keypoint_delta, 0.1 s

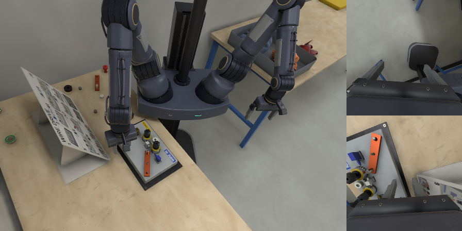R -87 849 502, 1 100 0, -90 1 -43, 42. L 526 796 696, 0 100 0, -99 0 -12, 110. Base. Camera 1791, 11 77 63, 99 -15 0

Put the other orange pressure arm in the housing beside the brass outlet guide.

R500500500500500499500500500 L500500500 B500500499
